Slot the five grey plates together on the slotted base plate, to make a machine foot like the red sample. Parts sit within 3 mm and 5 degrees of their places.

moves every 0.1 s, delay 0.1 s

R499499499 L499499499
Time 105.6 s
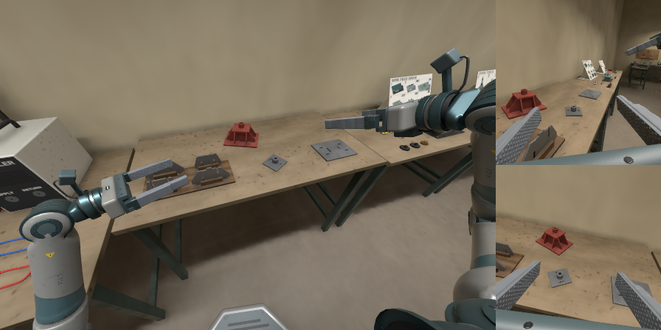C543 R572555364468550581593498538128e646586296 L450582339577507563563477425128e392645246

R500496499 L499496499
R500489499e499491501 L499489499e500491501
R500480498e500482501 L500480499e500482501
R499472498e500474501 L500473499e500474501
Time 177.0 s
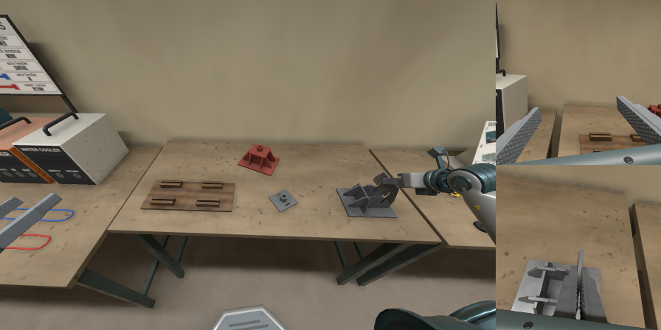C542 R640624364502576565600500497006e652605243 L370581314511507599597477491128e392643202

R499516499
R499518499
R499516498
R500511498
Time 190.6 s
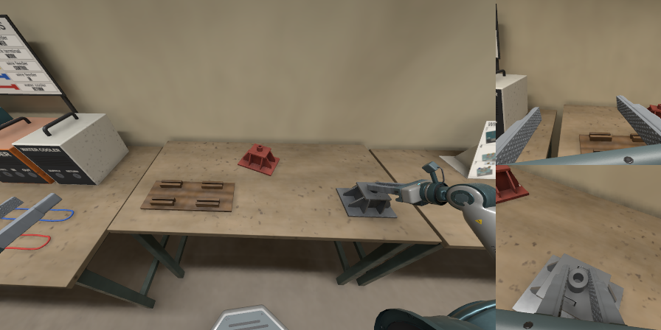C542 R630631364478567570595500530031e649609236 L370581314511507599597477491128e392643202

hold
hold
R499499499500500500523
hold
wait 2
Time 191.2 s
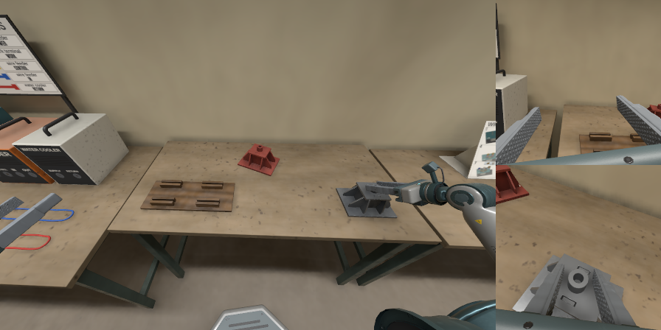C542 R630631365478567570595500530048e649609236 L370581314511507599597477491128e392643203

R500495498
R500485498
R500470498500500500508
R500455496
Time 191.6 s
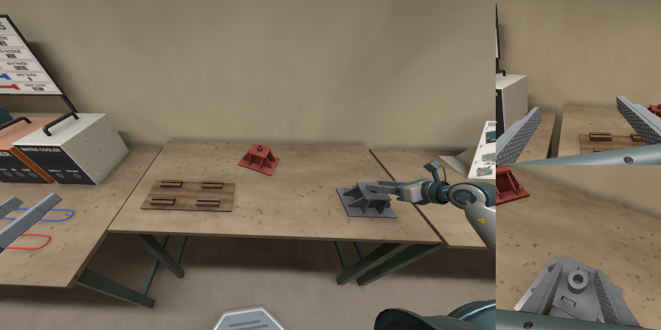C542 R631628364478567570595500530055e650608236 L370581314511507599597477491128e392643203

R501447493500500500519
R502447489
R502455488500500500508
R502466490
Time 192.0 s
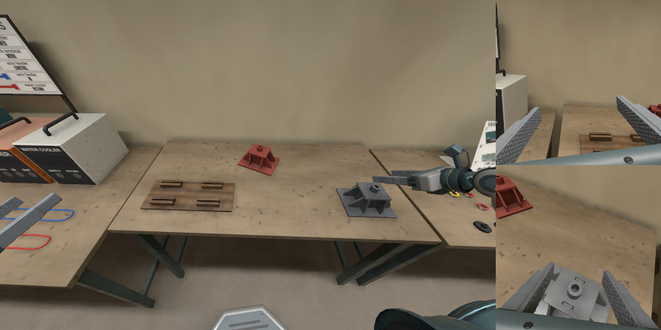C542 R631611362478568570595500530090e654602238 L370582314511507599597477491128e392643203

R501478493
R501488496
hold
R500498499
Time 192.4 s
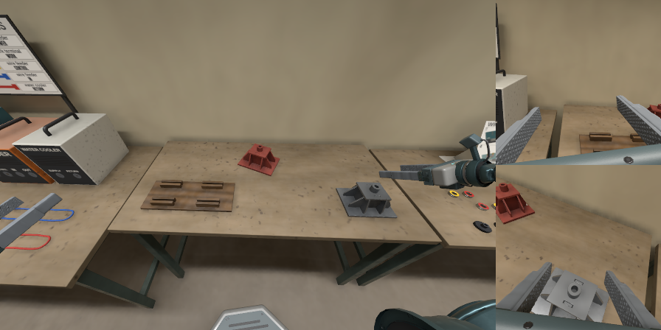C542 R632604360478568570595500530090e655599238 L370581314511507599597477491128e392643203

hold
hold
hold
hold
